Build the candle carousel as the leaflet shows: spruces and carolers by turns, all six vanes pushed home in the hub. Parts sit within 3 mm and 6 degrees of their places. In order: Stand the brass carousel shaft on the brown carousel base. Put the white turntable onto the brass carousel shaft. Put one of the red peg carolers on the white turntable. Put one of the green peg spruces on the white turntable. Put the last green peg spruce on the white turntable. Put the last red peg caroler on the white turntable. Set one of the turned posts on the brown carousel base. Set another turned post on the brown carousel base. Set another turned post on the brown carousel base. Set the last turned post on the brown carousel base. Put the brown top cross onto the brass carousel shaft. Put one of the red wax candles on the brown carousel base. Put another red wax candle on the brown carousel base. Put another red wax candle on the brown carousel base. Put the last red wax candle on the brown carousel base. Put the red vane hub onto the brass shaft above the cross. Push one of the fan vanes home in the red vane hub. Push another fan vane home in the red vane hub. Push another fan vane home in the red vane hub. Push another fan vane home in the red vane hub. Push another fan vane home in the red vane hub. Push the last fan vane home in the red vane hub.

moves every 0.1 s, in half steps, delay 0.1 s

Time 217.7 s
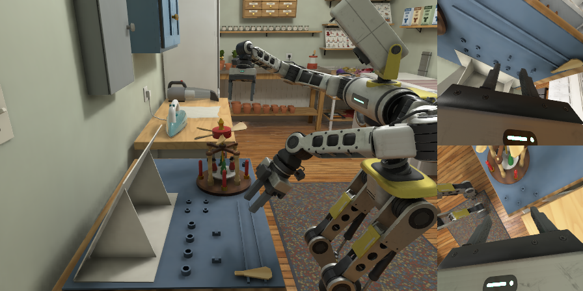C521 R522570567492594467403500525083e586549613 L520617425443582504516515403041e604549377

L498542392485514501500e547530477
L499542395485512501500
L500540399487512501500
L498532416489512500500
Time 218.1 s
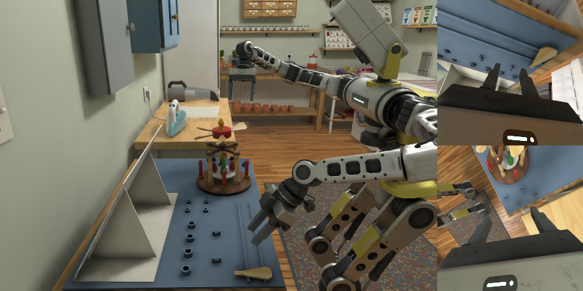C521 R522569567492594467403500525083e586548613 L520626402443582501507506400041e613554374

L498524437491508501500
L499514463494504500500
L499506485
hold
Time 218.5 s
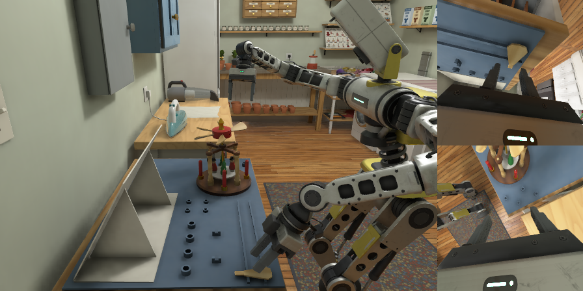C521 R522569567492594467403500525083e586548613 L520630391443582500501500400041e614555373

hold
hold
hold
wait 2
L500516500500500500506
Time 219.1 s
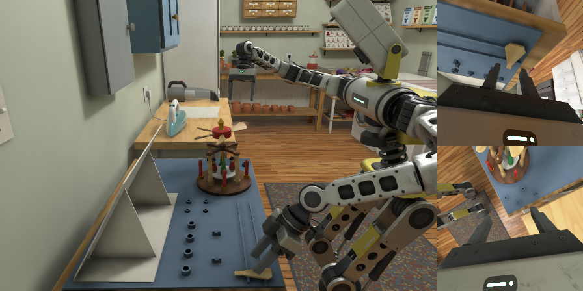C521 R522569567492594467403500525083e586548613 L520630391443582499501500400041e614555373

L500534500
L500540500
L500532500
L500518500
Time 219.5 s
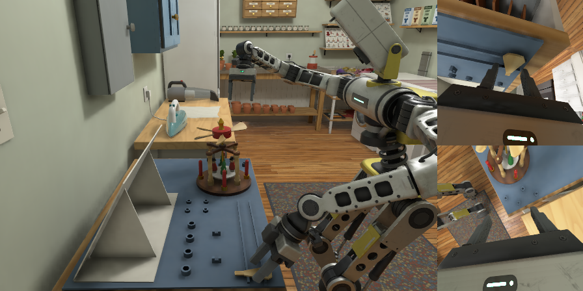C521 R522569567492594467403500525083e586548613 L519637391443582499501500400047e611557374

hold
L500500500
hold
L500500500500500500460
L500500500500500500460
